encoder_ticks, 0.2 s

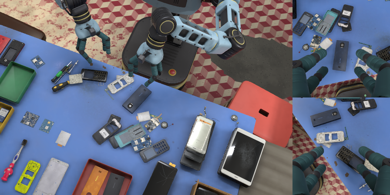R joints 72 36 -33 101 80 -102 91, 527 -132 892, 35 46 -82, 79 -61 -1, 60, tips 19 -38 131, 19 38 131, -19 38 131, -19 -37 131. L joints 97 21 -61 86 -110 102 -43, 564 60 920, 49 -10 -86, -21 -98 0, 50, tips 19 33 131, 19 -33 131, -19 -33 131, -19 33 131. Torso joints 418. Camera 1030 204 1867, -38 -10 -92, -36 93 5
2863,2457,1670,3195,2955,891,3081,60,19,-38,131,19,38,131,-19,38,131,-19,-37,131,3149,2289,1352,3031,793,3212,1554,50,19,33,131,19,-33,131,-19,-33,131,-19,33,131,418

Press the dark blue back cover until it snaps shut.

done
